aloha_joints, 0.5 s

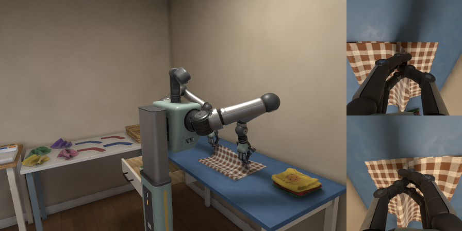R joints 113 37 -127 125 -58 -12 -7, 480 -175 928, 25 3 -97, -97 1 -25, 0, tips 0 2 141, 23 -4 141, 0 16 149, -23 -2 142. L joints 115 33 -126 121 -58 -7 -10, 500 152 945, 25 -3 -97, 97 -7 25, 0, tips 0 -2 140, 23 6 141, 0 -13 149, -23 4 143. Torso joints 752. Base. Camera -656 -1152 1559, 50 84 -21, 85 -52 -5
[2.008, 0.571, -2.196, 2.120, -1.008, -0.124, -0.175, 0.00, 0.000, -0.002, 0.140, 0.023, 0.006, 0.141, 0.000, -0.013, 0.149, -0.023, 0.004, 0.143, 1.972, 0.652, -2.209, 2.190, -1.018, -0.210, -0.126, 0.00, 0.000, 0.002, 0.141, 0.023, -0.004, 0.141, 0.000, 0.016, 0.149, -0.023, -0.002, 0.142, 0.752, 0.000, 0.000, 0.000]

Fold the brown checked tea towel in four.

[1.895, 0.557, -2.173, 1.963, -0.975, -0.205, -0.300, 0.00, 0.000, -0.013, 0.133, 0.023, 0.006, 0.141, 0.000, 0.008, 0.140, -0.023, 0.007, 0.141, 1.868, 0.644, -2.173, 2.051, -0.989, -0.282, -0.243, 0.00, 0.000, 0.015, 0.133, 0.023, -0.003, 0.141, 0.000, -0.006, 0.140, -0.023, -0.004, 0.142, 0.751, 0.000, 0.000, 0.000]
